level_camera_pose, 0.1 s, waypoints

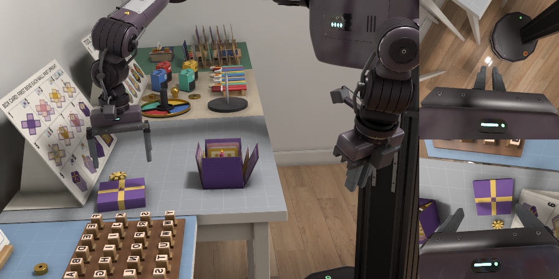R -230 463 1072, 0 100 1, -99 1 -16, 110. L 243 438 844, -10 94 34, 89 -6 45, 12. Base. Camera 568, -2 37 93, 100 6 0
R443616518500600501401501484110 L561609461490594534589494545012 B500500500

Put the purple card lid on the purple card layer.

R440623517500600501401500486110 L561609461490594534589493545012
